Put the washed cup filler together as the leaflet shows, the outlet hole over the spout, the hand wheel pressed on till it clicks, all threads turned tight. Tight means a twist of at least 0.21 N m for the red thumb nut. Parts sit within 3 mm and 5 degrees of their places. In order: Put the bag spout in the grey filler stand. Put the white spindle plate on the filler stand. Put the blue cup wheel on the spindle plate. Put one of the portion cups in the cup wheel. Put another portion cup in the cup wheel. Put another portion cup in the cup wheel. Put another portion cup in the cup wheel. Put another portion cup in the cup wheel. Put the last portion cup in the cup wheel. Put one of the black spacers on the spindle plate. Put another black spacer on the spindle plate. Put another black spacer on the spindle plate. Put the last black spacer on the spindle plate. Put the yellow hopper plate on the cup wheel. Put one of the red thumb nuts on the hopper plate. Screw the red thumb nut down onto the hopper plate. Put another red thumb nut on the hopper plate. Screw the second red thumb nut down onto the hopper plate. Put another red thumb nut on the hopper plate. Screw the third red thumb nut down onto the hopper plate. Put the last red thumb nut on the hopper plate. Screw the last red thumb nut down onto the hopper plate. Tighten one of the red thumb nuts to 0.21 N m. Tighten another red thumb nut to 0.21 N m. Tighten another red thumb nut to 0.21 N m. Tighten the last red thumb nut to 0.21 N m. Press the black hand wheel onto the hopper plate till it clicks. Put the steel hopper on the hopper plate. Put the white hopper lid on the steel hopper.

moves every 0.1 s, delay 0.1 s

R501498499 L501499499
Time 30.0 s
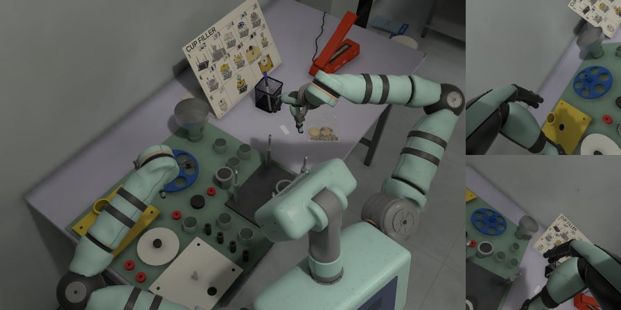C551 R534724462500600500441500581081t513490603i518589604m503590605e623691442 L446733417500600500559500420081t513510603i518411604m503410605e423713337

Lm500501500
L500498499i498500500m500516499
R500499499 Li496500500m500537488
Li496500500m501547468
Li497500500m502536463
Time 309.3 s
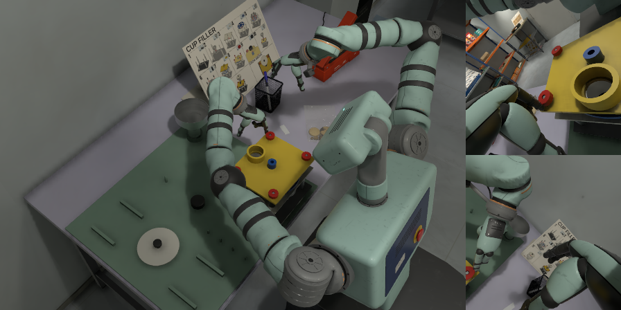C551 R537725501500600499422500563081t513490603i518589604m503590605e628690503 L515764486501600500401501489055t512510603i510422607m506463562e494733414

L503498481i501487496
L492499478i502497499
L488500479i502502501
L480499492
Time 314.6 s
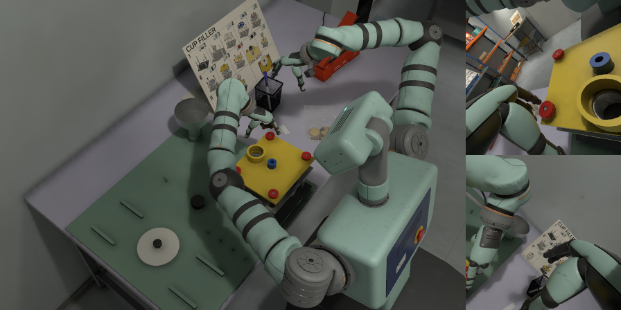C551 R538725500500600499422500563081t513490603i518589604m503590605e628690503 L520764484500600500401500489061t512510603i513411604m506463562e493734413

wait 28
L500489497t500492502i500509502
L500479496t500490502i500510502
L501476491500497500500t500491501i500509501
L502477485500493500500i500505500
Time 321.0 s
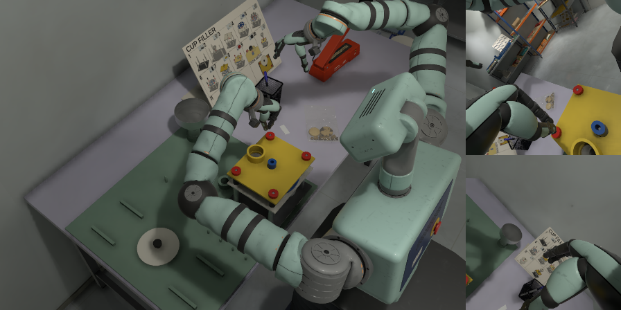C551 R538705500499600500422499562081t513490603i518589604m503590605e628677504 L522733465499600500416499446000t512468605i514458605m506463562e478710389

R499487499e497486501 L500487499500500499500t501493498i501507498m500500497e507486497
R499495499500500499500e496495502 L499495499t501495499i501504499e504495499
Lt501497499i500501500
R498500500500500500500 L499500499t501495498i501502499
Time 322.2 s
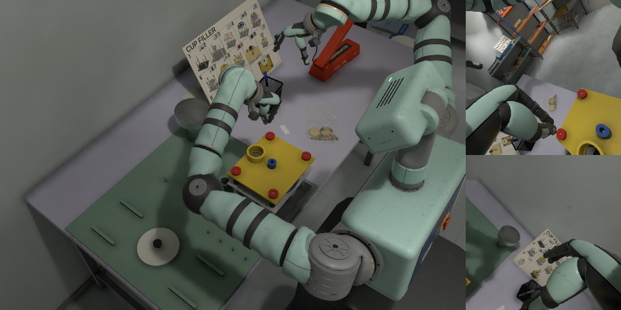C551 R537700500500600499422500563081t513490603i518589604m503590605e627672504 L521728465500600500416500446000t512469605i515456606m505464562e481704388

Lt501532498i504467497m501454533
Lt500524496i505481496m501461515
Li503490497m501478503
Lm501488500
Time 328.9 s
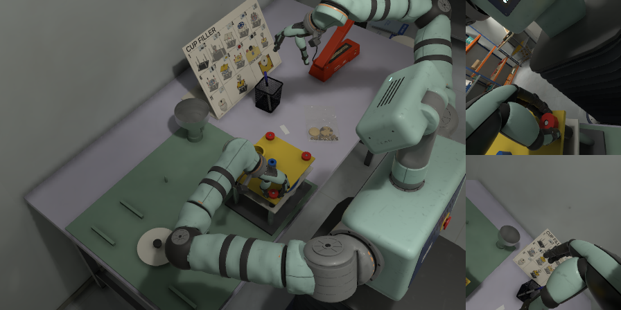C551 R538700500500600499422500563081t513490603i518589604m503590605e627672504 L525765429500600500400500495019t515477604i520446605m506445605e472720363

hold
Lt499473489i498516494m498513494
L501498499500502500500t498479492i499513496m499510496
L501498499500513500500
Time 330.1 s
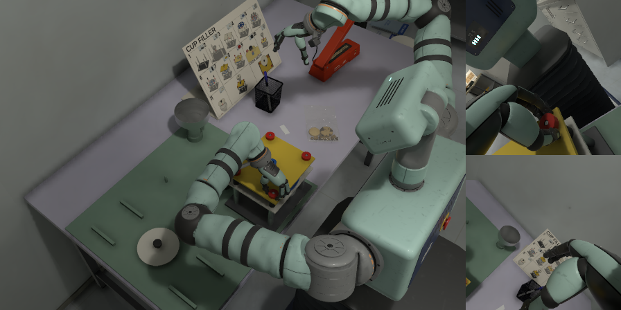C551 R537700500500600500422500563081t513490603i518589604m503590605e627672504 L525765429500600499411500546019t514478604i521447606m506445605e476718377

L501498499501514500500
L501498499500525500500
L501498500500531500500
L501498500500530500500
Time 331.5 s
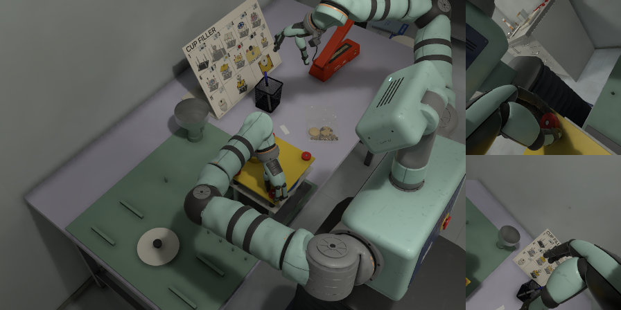C551 R538700500500600499422500563081t513490603i518589604m503590605e627672504 L525765429500600500444501583022t516479604i521445606m506444606e481714386

Lt499502500i500498500m500498500
Lt499505499i500493499m500494499
Lt497509500i500489499m500492500
Lt498506500i499492499
Lt498503500i499496500
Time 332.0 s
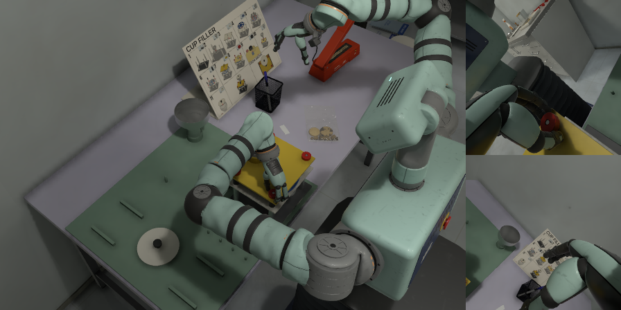C551 R538700500500600499422500563081t513490603i518589604m503590605e627672504 L525764429500600499444501583033t515484604i521438605m506439605e481714387

Li499500500
hold
L500498499
Lt499500500
L500497498501497500500
L500498498501481500500
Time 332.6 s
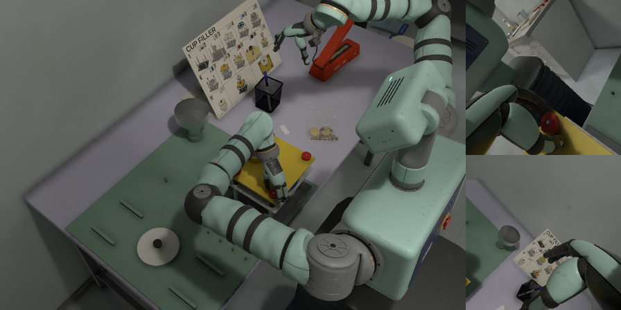C551 R538700500500600499422500563081t513490603i518589604m503590605e627672504 L525764429500600500443500582040t513487604i520435605m506435606e481714387

L500499498500464500500
L500499498500456500500
L500498499500455500500
L500498499500455500500
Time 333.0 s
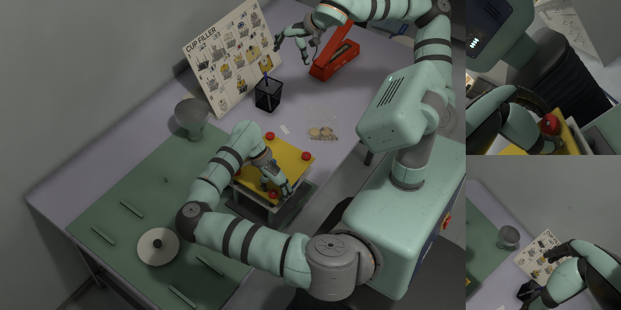C551 R537700500500600499422500563081t513490603i518589604m503590605e627672504 L525764429499600500409500542040t513487604i520435605m506435606e476717377

L500499499500455500500
L500499499500455500500
L500499499501456500500
L500499498501455500500e494500469
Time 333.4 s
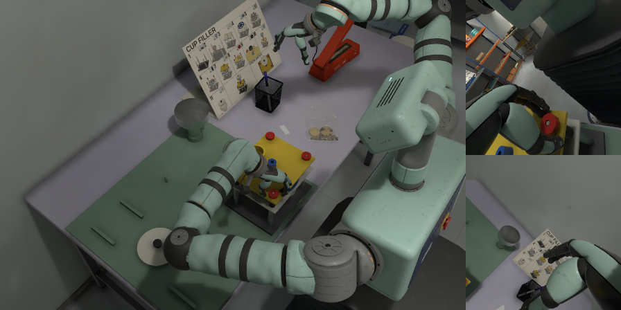C551 R538700500500600499422500563081t513490603i518589604m503590605e627672504 L525764429499600499403499475040t513487604i520435605m506435606e471719363

L501498498501455500500
L501498499501455500500
L501498499500455500500e498499489
L501499499500456500500
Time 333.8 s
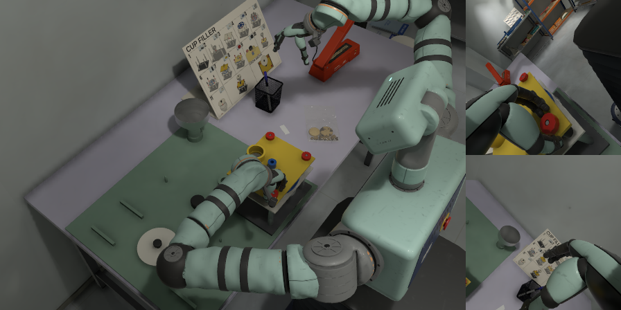C551 R537700500500600499422500563081t513490603i518589604m503590605e627672504 L525764429499600498441498420040t513487604i520435605m506435606e469717352

L501499499501459500500
L501498500501474500500
L501498500501490500500
hold
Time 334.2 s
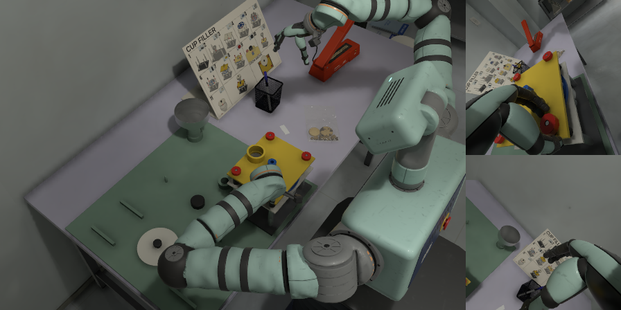C551 R538700500500600499422500563081t513490603i518589604m503590605e627672504 L525764429501600499485499401040t513487604i520435605m506435606e469719352

hold
L500499498501501501500t500497500i500503500m500503500
L500500498501501502500t500495500i500505500m500506500
L501500499i500505500
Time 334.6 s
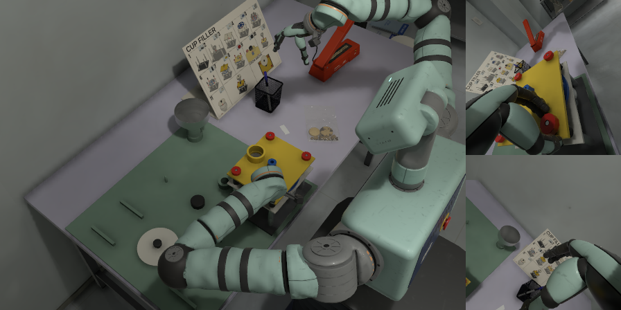C551 R537700500500600499422500563081t513490603i518589604m503590605e627672504 L525764429500600500485500401037t513486604i520436605m506436606e469719352

Lt500496500i500505500m500506500
Lt500496500i500505500m500506500
Li500505500m500506500
Lt500497500i500505500m500501499
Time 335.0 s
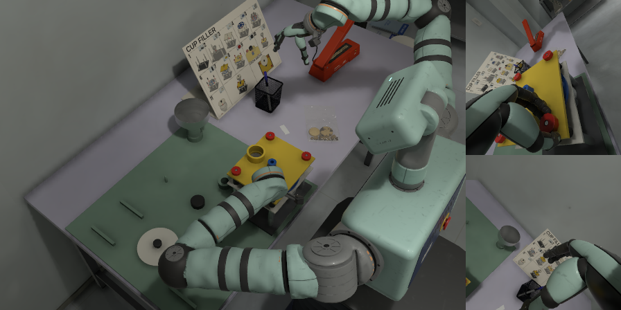C551 R538700500500600499422500563081t513490603i518589604m503590605e627672504 L525764429499600500485500401026t513481604i520442605m506443606e469719353

Lt500496500i500505500m500500499
Lt500496499i500502499m500504498
Lt501485496i499507498m499511497
Lt502478493i498510496m499514495
hold
Li498511497
L500499498500502500500i499510497
L500499498500512500500
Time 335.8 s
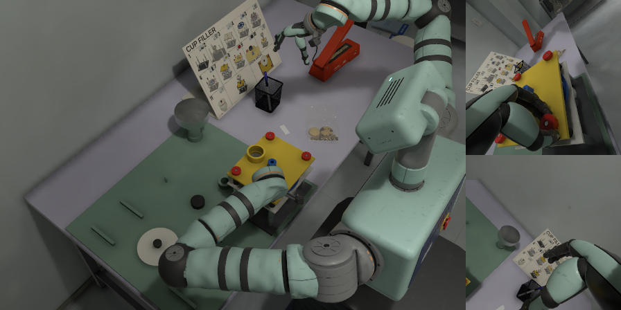C551 R538700500500600499422500563081t513490603i518589604m503590605e627672504 L525765429499600500485500401020t513478604i520446605m505445605e469719353

L500499498500523500500t502478492i499511496m500514494
L500499498500528500500t501475491i498513496m500515494
L501498498501527499500t500472489i498515495m499516493
L501498498501517499500t498471488m499516493
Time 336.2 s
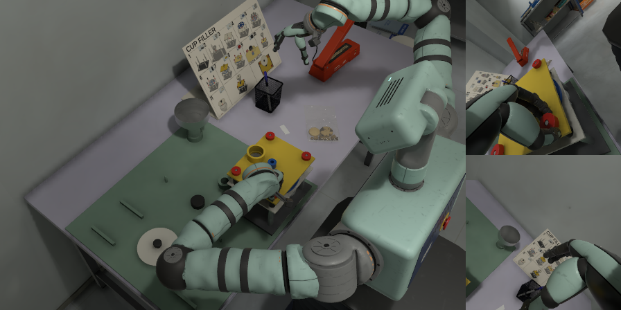C551 R537700500500600499422500563081t513490603i518589604m503590605e627672504 L525765429499600500457499410019t517477604i520446605m506446605e469717351

hold
hold
hold
L501499498499514500500t495471487i497515494
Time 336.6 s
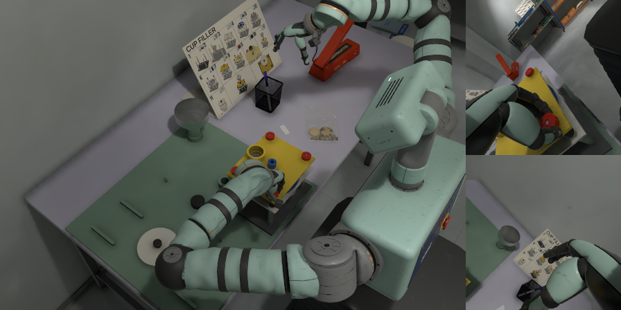C551 R538700500500600499422500563081t513490603i518589604m503590605e627672504 L525764429500600501444500417019t518477604i521446605m505447605e469716350

L501499498499528501500e501501508
L501499498500532501500
L501499498500530500500
L501498498500519500500t493472487
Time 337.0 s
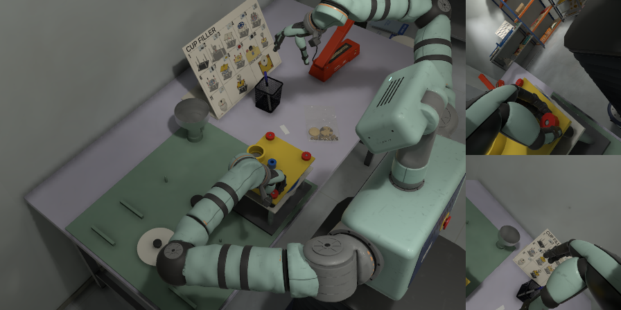C551 R538700500500600499422500563081t513490603i518589604m503590605e627672504 L525765429499600500421499438019t518477604i519445605m505447605e469716353

L501498498500508500500
hold
Lt491472488m500514494
L501499498500502500500
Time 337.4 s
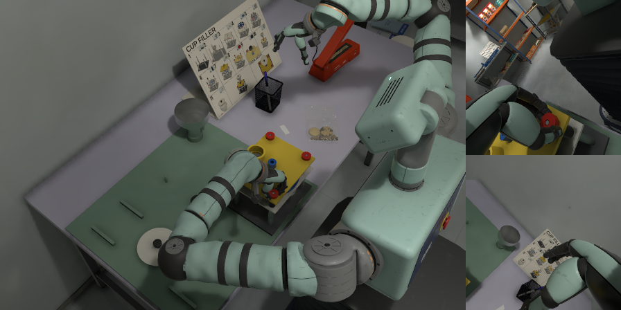C551 R537700500500600499422500563081t513490603i518589604m503590605e627672504 L525765429499600500412500453018t519477604i519445605m505447605e469717356

L501499498500514500500
L501499498500526501500t490471488
L501499498500532501500
L501498498500531500500t489471487
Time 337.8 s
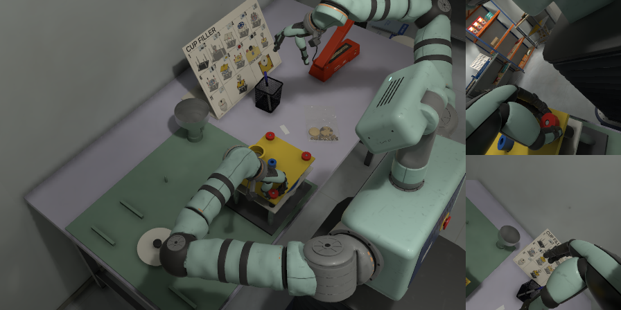C551 R538700500500600499422500563081t513490603i518589604m503590605e627672504 L525765429499600501404500470019t519477604i519445605m506447605e470717359

L500498498500520500500
Lt487470487m499513494
hold
hold
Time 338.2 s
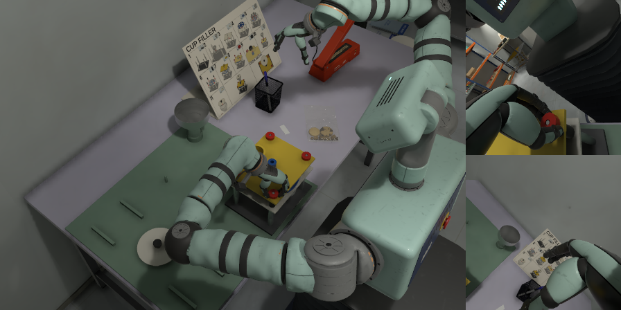C551 R538700500500600499422500563081t513490603i518589604m503590605e627672504 L525765429500600501400500499018t520477604i519445605m505448605e472718365

Lt491477491i500512496m500510496
Lt495493498i500504499m501504499
Lt500501500i500499500m501500500
Lt500502500m501499500
Lt499502500i500499500m500498500
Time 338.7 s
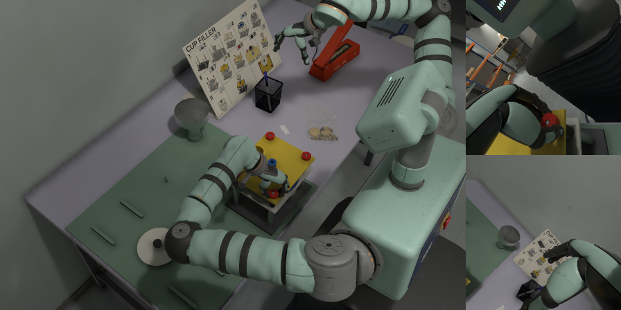C551 R538700500500600499422500563081t513490603i518589604m503590605e627672504 L525764429500600501400500499020t521478604i519444605m504447606e472718365

Lt498502500i500498500m500497500
Lt497506500i500494500m500493499
Lt494509500i500491500m501488499
Lt494506500i501494500m501489499
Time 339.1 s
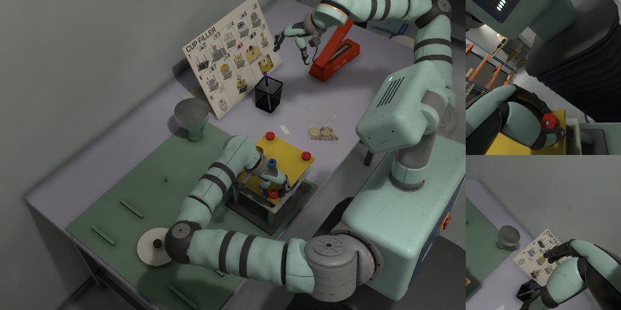C551 R538700500500600499422500563081t513490603i518589604m503590605e627672504 L525764429499600501400499500026t520481604i519441605m504443606e472718365

Lt495503500m501495500
hold
Lt498500500
Lm500501500
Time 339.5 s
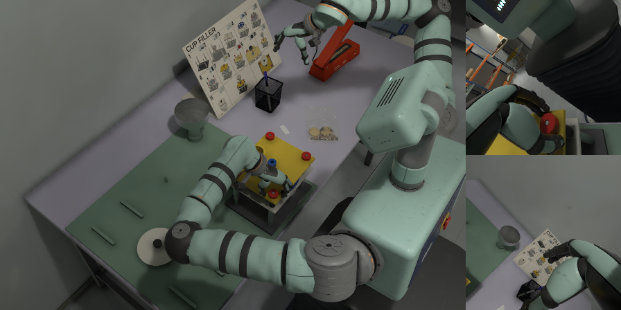C551 R538700500500600499422500563081t513490603i518589604m503590605e627672504 L525764429499600501400499500040t513487604i520435605m505434605e472718365

hold
L501498499
L501495499
L501492499
L500490499
L500490499500497500500
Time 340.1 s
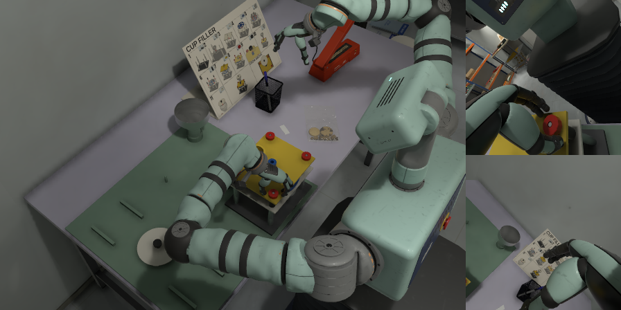C551 R538700500500600499422500563081t513490603i518589604m503590605e627672504 L525762429499600501400499500040t513487604i520435605m505435605e472717366

L500493498500481500500
L500497498500463500500
L500499498500455500500
L500499498501454500500
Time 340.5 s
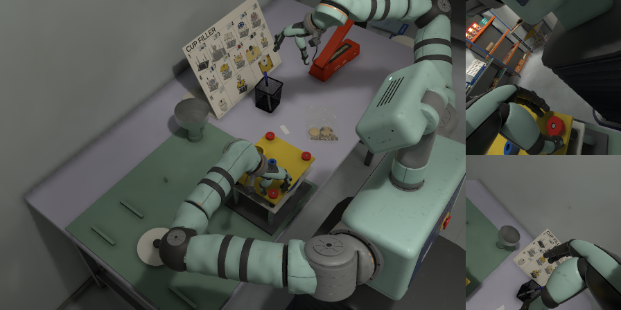C551 R538700500500600499422500563081t513490603i518589604m503590605e627672504 L525761429499600500407499463040t513487604i520435605m505435605e470714360

L500499499501453499500
L501498499501453499500e498496488
L501498499501454500500
L501497501501457500500
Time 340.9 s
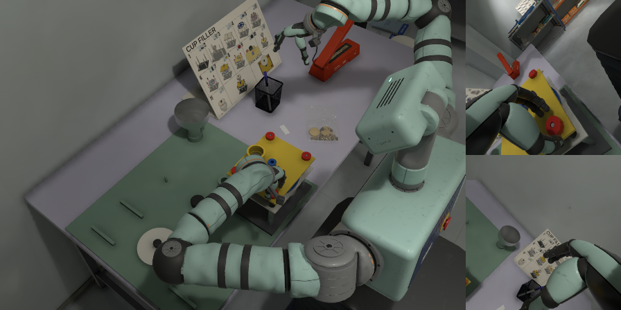C551 R538700500500600499422500563081t513490603i518589604m503590605e627672504 L525761428499600499453499412040t513487604i520435605m505435605e468711351

L504491504501473500500
L507485507501489500500
L511484512501493500500
L514486516500489500500
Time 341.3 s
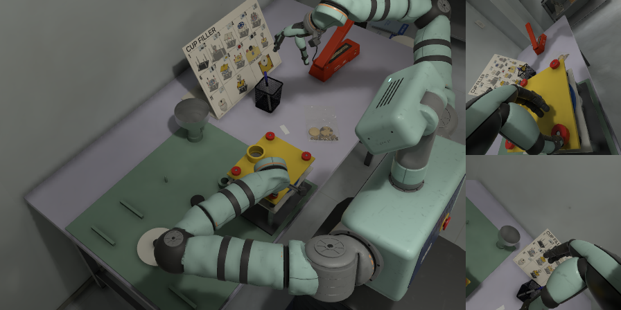C551 R537700500500600499422500563081t513490603i518589604m503590605e627672504 L527757431500600500487500401040t513487604i520435605m505435605e469709356

L515489517500485500500
L514492516500483500500
L513494515500482500500
L513495515500482500500
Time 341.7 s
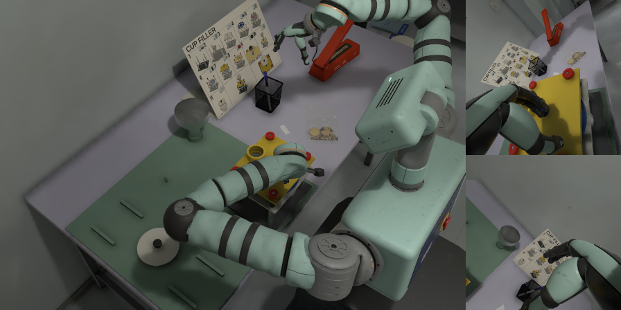C551 R538700500500600499422500563081t513490603i518589604m503590605e627672504 L533753439500600500510500400040t513487604i520435605m505435605e472705371

L514495515501482501500
L514496515501482501500
L513497515500482500500
L513498515500482500500
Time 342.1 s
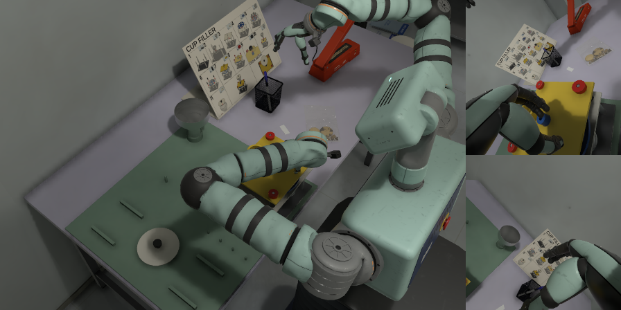C551 R538700500500600499422500563081t513490603i518589604m503590605e627672504 L539752446500600500537500407040t513487604i520435605m505435605e481698387

L513498515501482500500
L513499514501483500500
L513500514500483500500e526492523
L513501515500482500500
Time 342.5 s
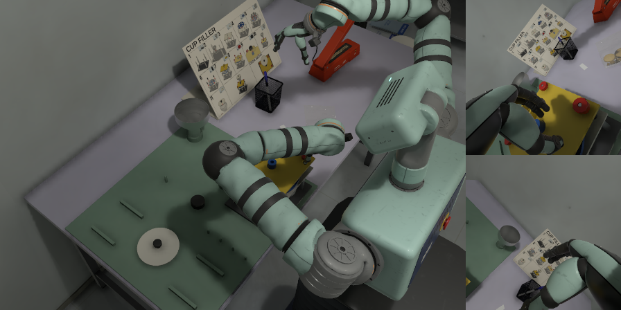C551 R538700500500600499422500563081t513490603i518589604m503590605e627672504 L544752453500600500560500420040t513487604i520435605m505435605e492691399

L514504516501483500500
L515507516501486499500
L511510512500492500500
L507511507
